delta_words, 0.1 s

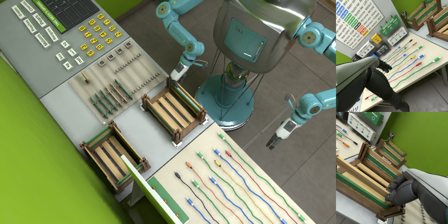R 56 1334 705, 0 100 -7, -81 -4 -59, 1, tips 15 38 124, 24 53 126, 7 55 125. L 494 1257 400, 0 100 0, 64 0 77, 96, tips 15 12 123, 21 -106 124, 4 -106 125. Base. Camera 1476, 0 92 38, 100 0 0

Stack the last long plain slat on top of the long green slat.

R down 5 near 1 tipaway 1 tipleft 1 close 1t503517494i498490496m499493497 L right 0
